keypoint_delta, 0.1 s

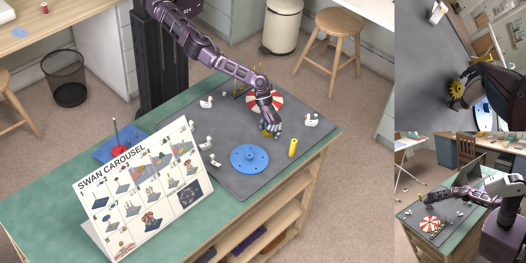R 274 1380 1262, -19 97 -18, 70 0 -71, 38, tips 12 5 104, 13 75 105, 5 36 62, -8 34 56, -18 33 50. Base. Camera 2197, 0 74 68, 100 0 0

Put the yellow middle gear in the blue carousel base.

R500500500502500497496500504t500503500i500498500m500500500r500500500l500500499 B500500500
